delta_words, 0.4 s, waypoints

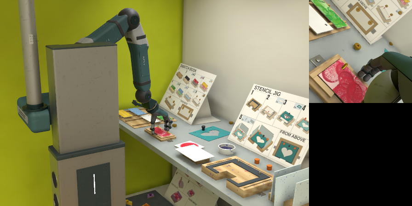R 29 660 1831, -1 100 4, 80 -1 60, 68, tips 15 6 124, 21 88 126, 4 89 125. Base. Camera 683, 0 27 96, 100 0 0

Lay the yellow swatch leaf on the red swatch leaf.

R left 3 up 21 tipaway 0 close 1t500500500i500501500m500499500 B500500500
